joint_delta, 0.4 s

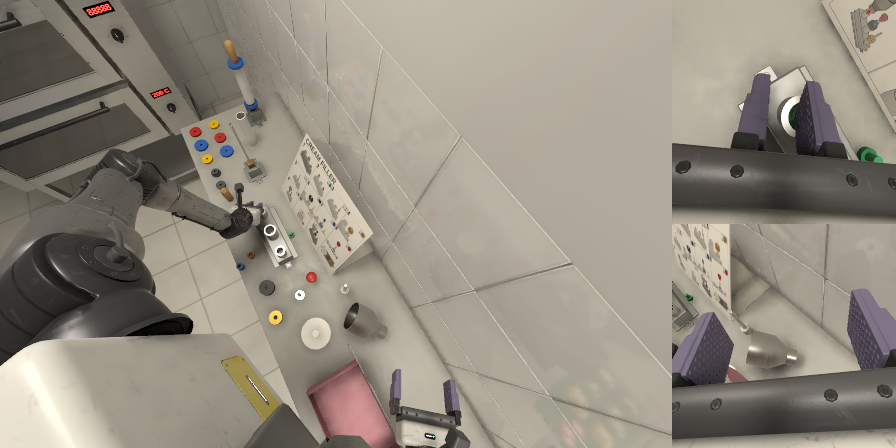R joints -46 -6 6 140 59 -49 114, 251 -155 394, 77 54 -35, 57 -82 0, 94. L joints 13 59 -86 75 -31 -45 -34, 286 547 103, 57 39 -72, 56 -83 0, 24. Torso joints 678. Base. Head 45 69. Camera 200 40 1011, 26 26 -93, 71 -71 0

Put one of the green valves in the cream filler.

R501501501501500499501500 L511523511583587433450503 B500500500 E499500
